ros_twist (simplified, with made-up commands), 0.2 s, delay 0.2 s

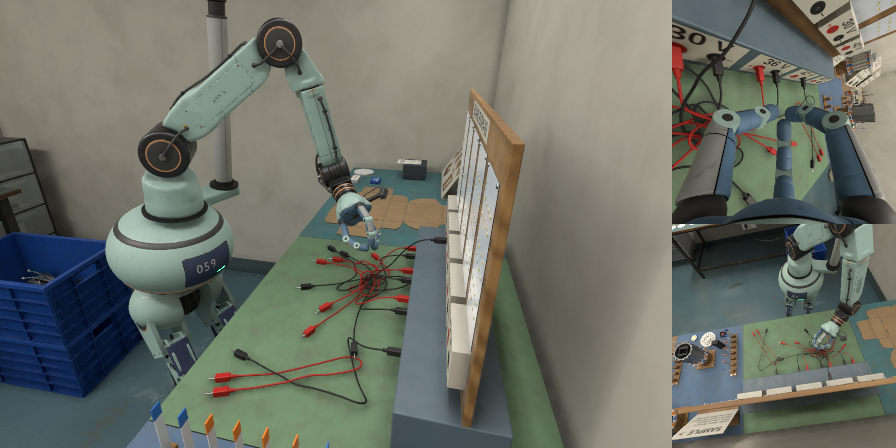R 462 173 143, 73 -47 -49, -26 -86 43, 8, tips 0 -15 144, 9 5 143, -9 5 143. Base. Camera 860 -543 556, -52 75 -40, 82 57 -1

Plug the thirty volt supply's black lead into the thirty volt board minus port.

twist: {linear: {x: -0.064, y: -0.031, z: 0.035}, angular: {x: 0.05, y: 0.06, z: -0.70}}
gripper: {position: 0.022}
thumb: {thumb_x: 0.000, thumb_y: 0.000, thumb_z: 0.000}
index: {index_x: 0.000, index_y: 0.000, index_z: 0.000}
middle: {middle_x: 0.000, middle_y: 0.000, middle_z: 0.000}
cmd_vel: {linear: {x: 0.000, y: 0.000}, angular: {z: 0.00}}
